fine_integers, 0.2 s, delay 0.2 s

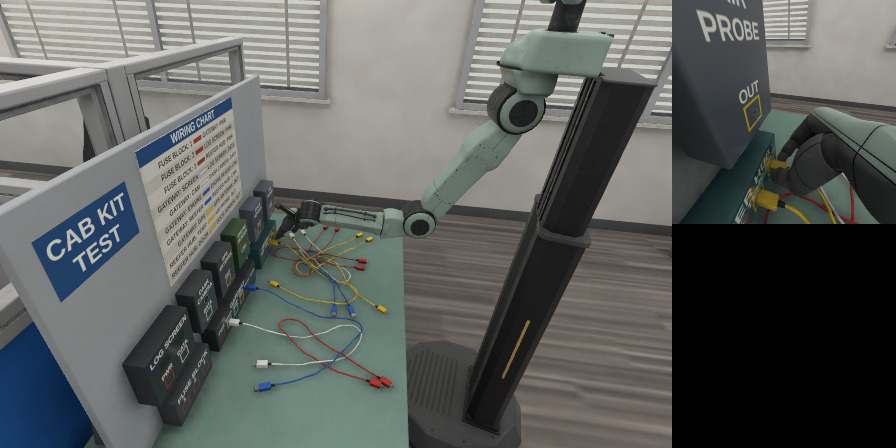R 761 89 52, 56 13 -82, 23 -97 0, 4, tips 20 40 148, 22 71 151, 8 54 75, -14 52 68. Base. Camera 145 1074 816, 31 -79 -53, -92 -39 4
76083,8902,5235,-29111,-3443,-9134,387,1964,3960,14842,2184,7114,15077,829,5400,7515,-1355,5196,6754,0,0,0

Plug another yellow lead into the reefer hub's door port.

76099,8906,5080,-29110,-3461,-9118,854,1974,3489,14815,2094,7672,15037,829,5400,7615,-1355,5196,6854,5,0,1
